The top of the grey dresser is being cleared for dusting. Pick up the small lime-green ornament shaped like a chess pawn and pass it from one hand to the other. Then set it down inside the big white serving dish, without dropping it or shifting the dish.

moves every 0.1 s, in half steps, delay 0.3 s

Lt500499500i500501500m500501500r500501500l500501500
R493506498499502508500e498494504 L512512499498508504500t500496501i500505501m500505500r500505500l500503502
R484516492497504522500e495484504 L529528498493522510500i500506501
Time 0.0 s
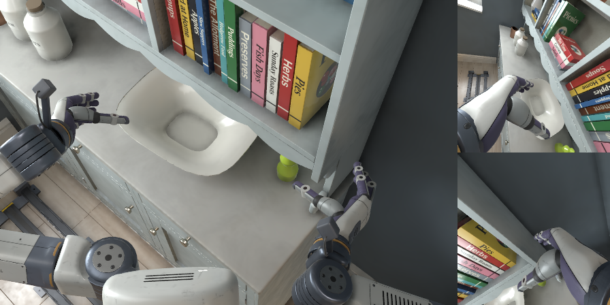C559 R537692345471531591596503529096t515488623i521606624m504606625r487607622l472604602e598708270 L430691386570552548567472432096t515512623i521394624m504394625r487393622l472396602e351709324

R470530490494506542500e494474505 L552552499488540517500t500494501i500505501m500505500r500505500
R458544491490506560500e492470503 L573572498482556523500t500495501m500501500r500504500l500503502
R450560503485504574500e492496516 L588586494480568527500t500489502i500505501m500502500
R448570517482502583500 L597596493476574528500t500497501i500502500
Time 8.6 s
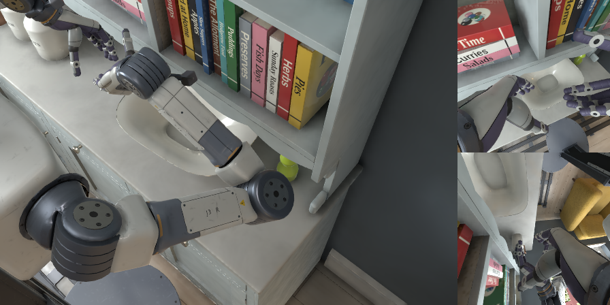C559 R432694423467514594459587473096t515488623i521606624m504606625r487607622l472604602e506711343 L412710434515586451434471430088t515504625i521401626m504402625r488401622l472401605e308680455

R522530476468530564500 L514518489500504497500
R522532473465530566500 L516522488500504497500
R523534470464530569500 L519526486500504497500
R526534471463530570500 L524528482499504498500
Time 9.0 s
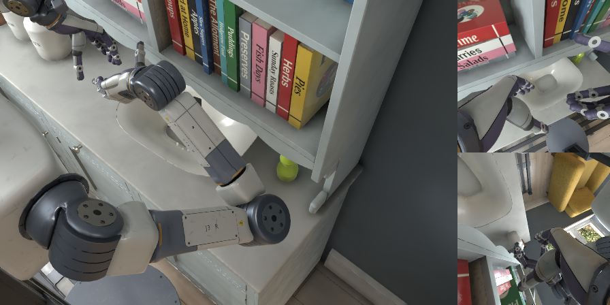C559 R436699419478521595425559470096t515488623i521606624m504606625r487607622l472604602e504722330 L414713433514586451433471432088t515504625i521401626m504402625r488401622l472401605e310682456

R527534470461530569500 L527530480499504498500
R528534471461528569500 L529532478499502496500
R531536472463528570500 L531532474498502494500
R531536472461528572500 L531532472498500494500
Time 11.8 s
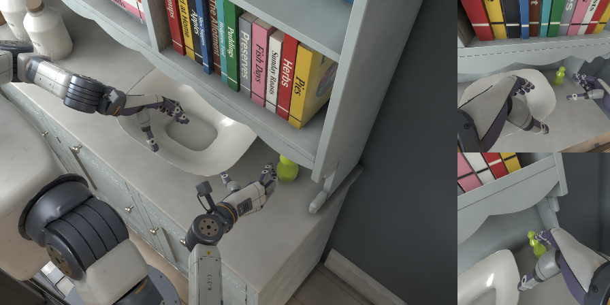C559 R506758385508547588600493495096t515488623i521606624m504606625r487607622l472604602e474734264 L455738402547579461439497421088t515504625i521401626m504402625r488401622l472401605e355726449

R537516522504528502500
R516504511
hold
R500498500
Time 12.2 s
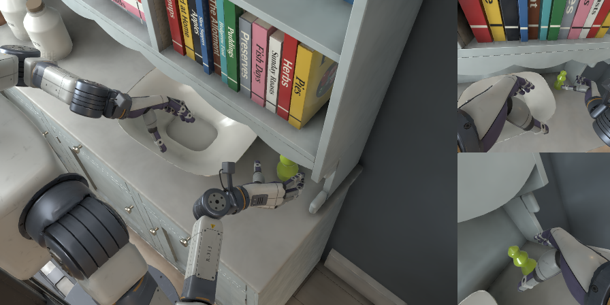C559 R523766391538544581591500458096t515488623i521606624m504606625r487607622l472604602e466747282 L459738403550579464442500419088t515504625i521401626m504402625r488401622l472401605e358727448

hold
R503506508t500511501i500489501m500488500r500488500l500491504
R506518521
R512532536t500513501i500487500m500488500r500489500
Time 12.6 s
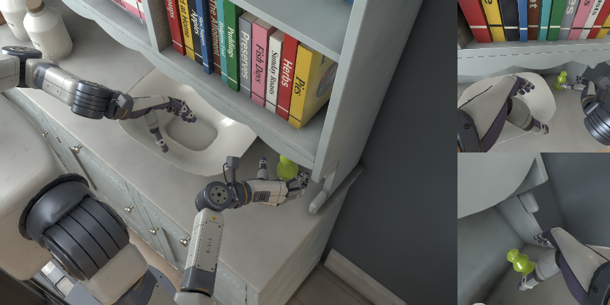C559 R524766391540544581590500456096t515488623i521606624m504606625r487607622l472604602e466747283 L459738402550579464442500419088t515504625i521401626m504402625r488401622l472401605e358727448

R518544547t500512500i500489500m500488500r500489500l501493503
R520546547t500512500i500488500m500488500r500488500l501482503
R517538540t500512500i500488500m500488500r500488500l500480503
R512526526t500511500i500488500m500488500r500488500
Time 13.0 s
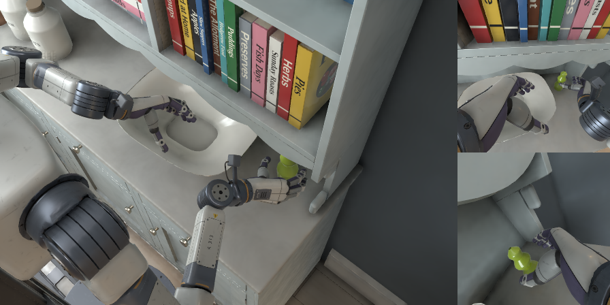C559 R526770396540544581590500456077t515501624i521592625m504593625r488594622l472596606e466750290 L459738402550579464442500419088t515504625i521401626m504402625r488401622l472401605e358727448

Rt500510500i500488500m500488500r500488500l500489500
Rt500509500i500488500m500488500r500488500l500489500
Rt500509500i500488500m500488500r500494500l500490500
R500500500i500495500m500492500r500503500
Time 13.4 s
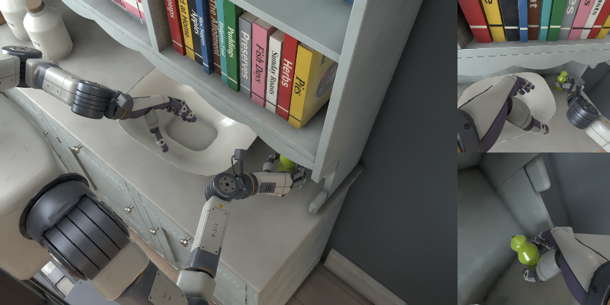C559 R529777403540544581590500456046t515515625i521576625m504577625r488578622l472575610e466751297 L459738403550579464442500419088t515504625i521401626m504402625r488401622l472401605e358727448

Rt500498500i500497500m500500499
Rt501508498i500497499m500499499r500498499
Rt501515496i500494498m500497498r500498499
Rt501518496i500493498m500496499
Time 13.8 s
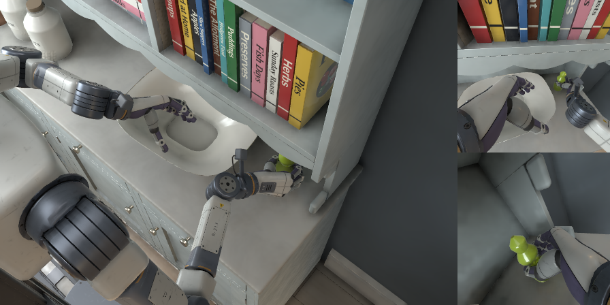C559 R529777403540544581590500456032t515519625i521566626m504567626r487574622l472564610e466751297 L459738402550579464442500419088t515504625i521401626m504402625r488401622l472401605e358727448

Rt500513498i500494498r500499500
Rt500511498r500499500
hold
hold
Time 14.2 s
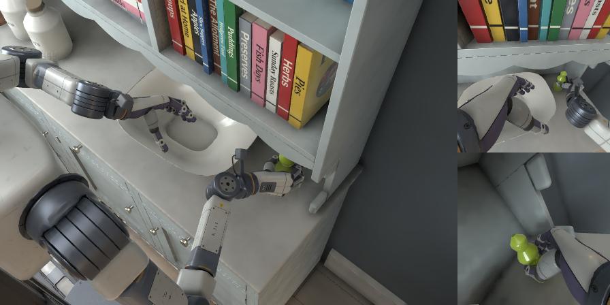C559 R529777403540544581590500456030t515522624i521566625m504568625r487573621l472564610e466751297 L459738402550579464442500419088t515504625i521401626m504402625r488401622l472401605e358727448

hold
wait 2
R488490487e502496483 L503500498
R475480474500498500500e500492463 L506502498
R456462455502484499500e504480425 L511502494
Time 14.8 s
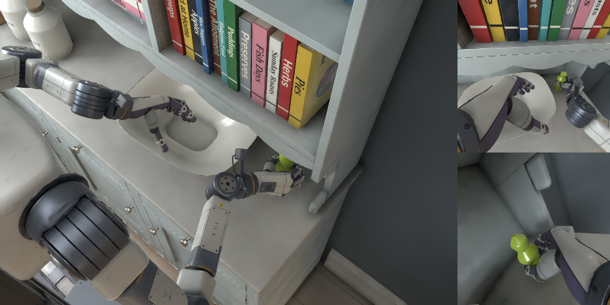C559 R529777403540544581590500456031t515521624i521566625m504568625r487572621l472564610e466751297 L459738402550579464442500419088t515504625i521401626m504402625r488401622l472401605e358727448

R445450446502470499500e517462395 L511502492
R436442445502456499500t501513497i499492498m500495498r500499500e538438377 L514502489
R433438450499446498500t501515497m500494498e556416378 L516504488
R433442460499440498500t502517497i500491498e567400390 L522502486
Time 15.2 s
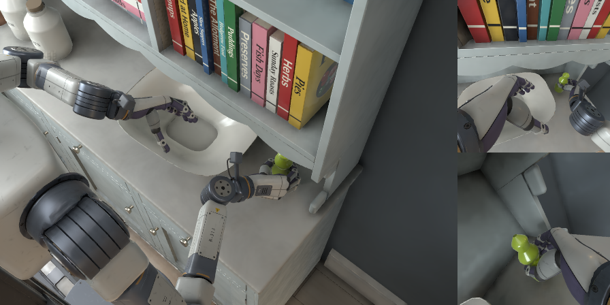C559 R523772397535544583592500462031t515522624i521566625m504568626r487572621l472564610e467747284 L460738402550579464442500419088t515504625i521401626m504402625r488401622l472401605e360728447

R436444468500438497500r500498500e572392409 L522498486
R437446472502438499500e565392427 L520490487
R436448478500438500500t501516496i499490497e552402443 L513482490
R429450488500438500500e552408463 L505478494
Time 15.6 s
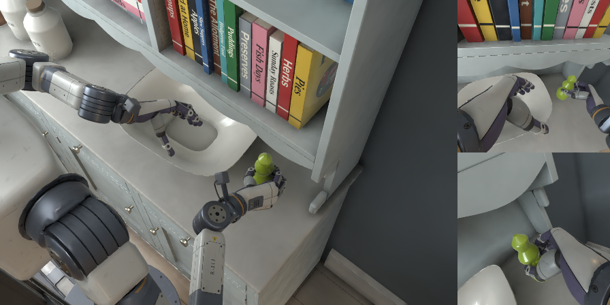C559 R509761388503544590600498497030t515522624i521566625m504568625r487572621l472564610e479729262 L464739399550579464442500419088t515504625i521401626m504402625r488401622l472401605e365729446

R423454500500438497500e557420490 L499478498
R418466521500442497500e562442519 L494480502
R419480538502448499500e562468543 L495484504
R434492542500462500500e553488550 L495488504
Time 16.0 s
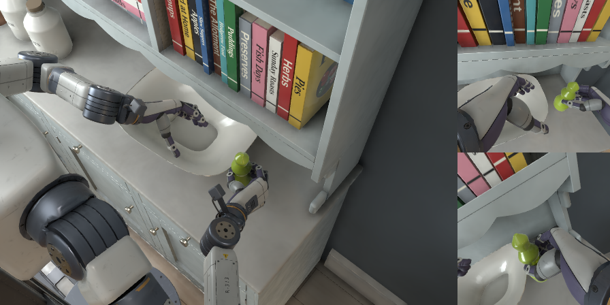C559 R493751384466544583592498538030t515522624i520566625m504568625r487571621l472564610e490711255 L466735398550579464442500419088t515504625i521401626m504402625r488401622l472401605e369728445

R455502536500476500500 L497492502
R478502521499488498500
hold
R500500500
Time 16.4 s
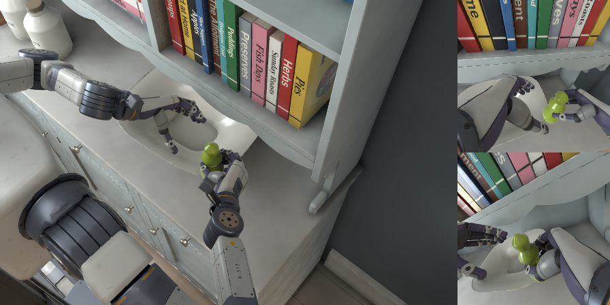C559 R478747390443544569576497565030t515522624i520566625m504568625r487571621l472564610e500707263 L465732398550579464442500418088t515504625i521401626m504402625r488401622l472401605e369727446

hold
hold
Rt499516496r500498500 L510502493501500502500t500489500i500510500m500512500r500512500l501508503
L520504483502500503500
